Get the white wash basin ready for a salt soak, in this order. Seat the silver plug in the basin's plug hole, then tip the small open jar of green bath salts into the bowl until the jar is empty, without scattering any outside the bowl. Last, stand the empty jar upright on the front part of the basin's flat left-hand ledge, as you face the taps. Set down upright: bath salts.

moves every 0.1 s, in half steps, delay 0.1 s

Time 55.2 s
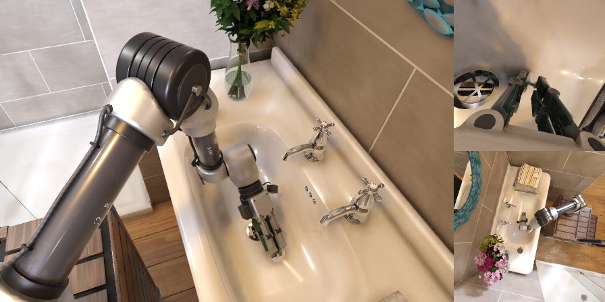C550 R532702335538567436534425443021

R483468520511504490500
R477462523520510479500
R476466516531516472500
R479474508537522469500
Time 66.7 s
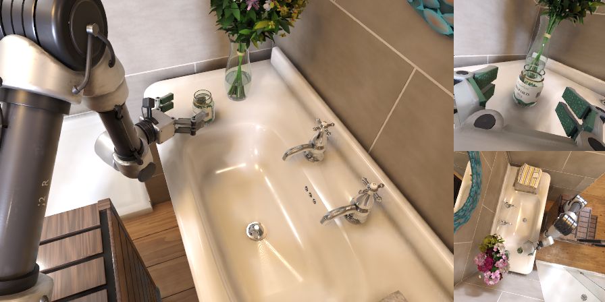C550 R473656418562518576578500437112

hold
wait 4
R506504501
R514510508
R527520521
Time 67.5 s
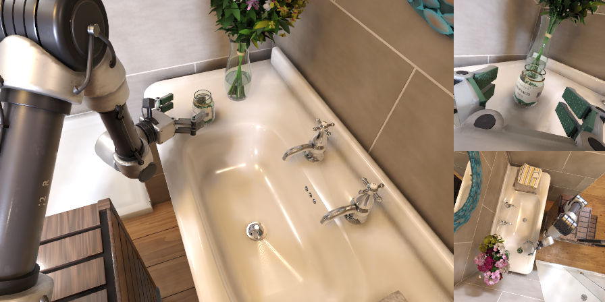C550 R474657418562518577578500437111

R536526533501500498493
R541526541
R538518542500500500490
R528508531
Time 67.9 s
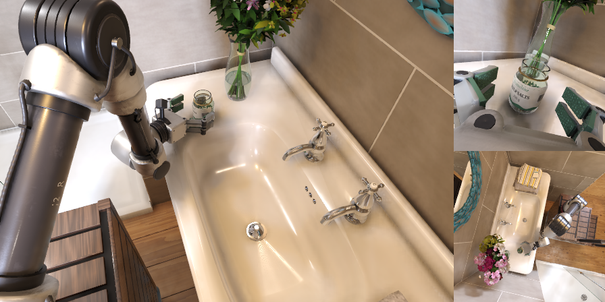C550 R482663426562517576578500437103

R517502518
R507496509
hold
hold
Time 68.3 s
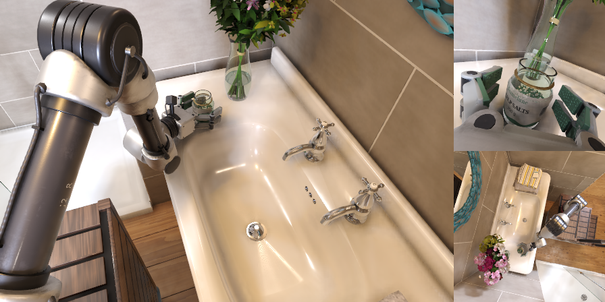C550 R486664430562518576578500437102

R499496497
R499496497500500500460
R499496497500500500460
R498496499500500500460
hold
R499496497501500498461
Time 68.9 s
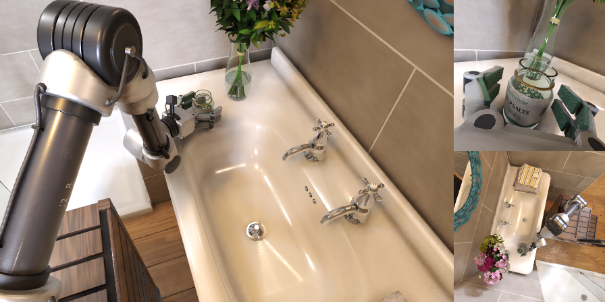C550 R486664430562518576578500437080

hold
hold
R501486494
R507472488501502503500
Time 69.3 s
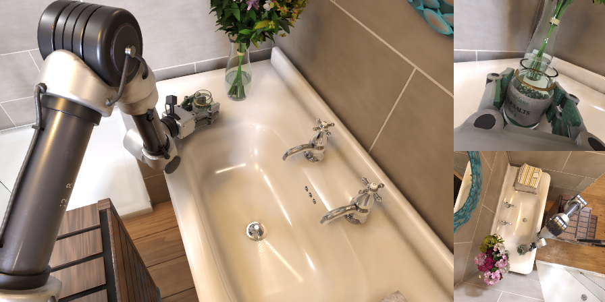C550 R486664430562517576578500437066

R521458473508512510500
R537454454515522518500
R548470443524534526500
R554490434530542532500
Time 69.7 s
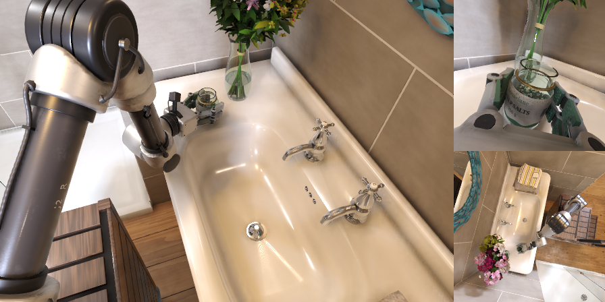C550 R490658425567518572572509431066

R555504432535548531500
R555506432537550527500
R555508432539550524500
R556508431541550520500
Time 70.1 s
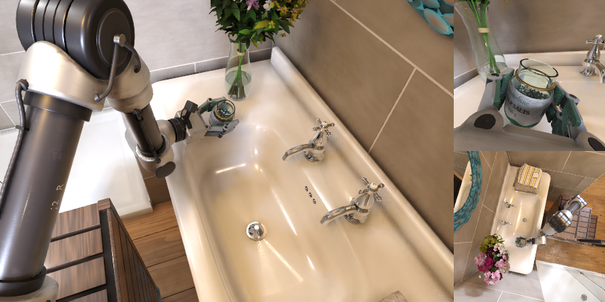C550 R503658410585520549537544418066

R555508432544552517500
R552506433544552512500
R550506432546550509500
R548506436548548506500
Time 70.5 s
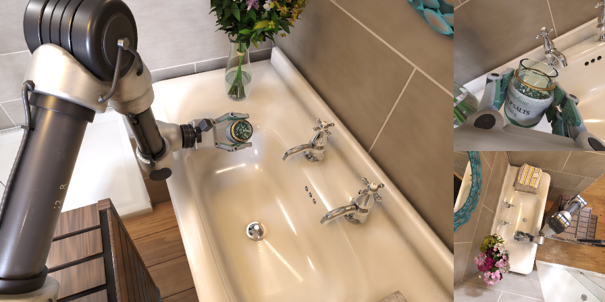C550 R515661396596519522502571430066

R540506449550542502500
R528506461553534501500
R515506474553524501500
R508506484551516500500
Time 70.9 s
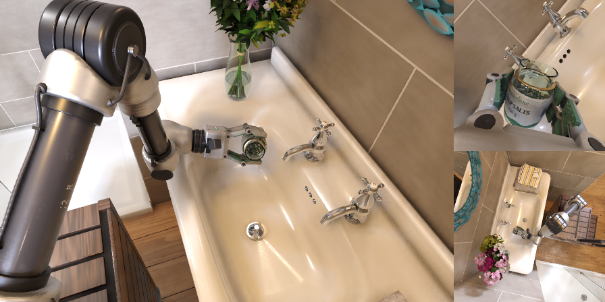C550 R523663386598518501484591463066

R504504489549512499500
R502504489549510499500
R499502490548508498500
R499502490545508499500
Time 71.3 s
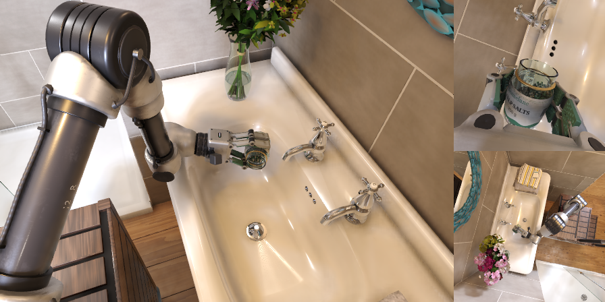C550 R524665384598517499483598500066

R500500488544506501500
R498498487542506500500
R497498486542508500500
R497498486540508499500
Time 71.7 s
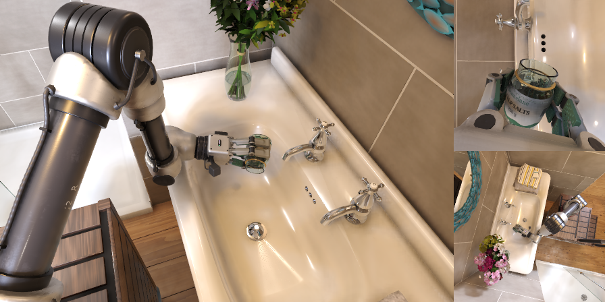C550 R524666382598517499483595528066

R497496486538506499500
R497494486538506499500
R497494486538506499500
R497494486539506498500
